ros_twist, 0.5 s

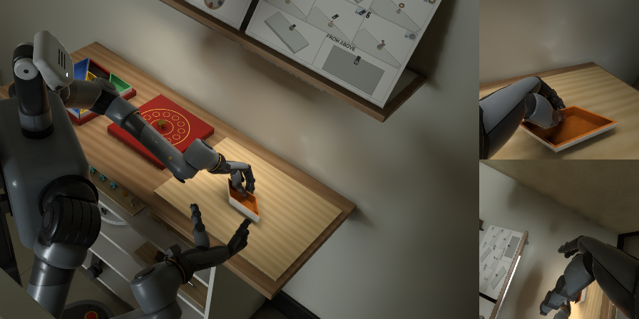R 355 -317 406, 53 84 13, 82 -48 -31, 96, tips 17 -13 122, 29 106 123, 6 107 125, -18 107 121. L 638 14 38, 22 -50 -84, -91 -41 1, 0, tips 16 -41 123, 24 -55 124, 6 -55 124, -13 -41 63. Base. Camera -78 -1035 1399, 39 61 -69, 89 -44 12

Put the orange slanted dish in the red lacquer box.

right_twist: {linear: {x: 0.000, y: 0.000, z: 0.000}, angular: {x: 0.00, y: 0.00, z: 0.00}}
right_gripper: {position: 0.096}
right_thumb: {thumb_x: 0.000, thumb_y: 0.000, thumb_z: 0.000}
right_index: {index_x: 0.000, index_y: 0.000, index_z: 0.000}
right_middle: {middle_x: 0.000, middle_y: 0.000, middle_z: 0.000}
right_ring: {ring_x: 0.000, ring_y: 0.000, ring_z: 0.000}
left_twist: {linear: {x: -0.003, y: 0.004, z: 0.085}, angular: {x: 0.00, y: 0.00, z: 0.16}}
left_gripper: {position: 0.000}
left_thumb: {thumb_x: 0.000, thumb_y: 0.006, thumb_z: 0.007}
left_index: {index_x: 0.001, index_y: -0.001, index_z: 0.002}
left_middle: {middle_x: 0.000, middle_y: -0.003, middle_z: 0.003}
left_ring: {ring_x: 0.000, ring_y: -0.001, ring_z: -0.006}
cmd_vel: {linear: {x: 0.000, y: 0.000}, angular: {z: 0.000}}
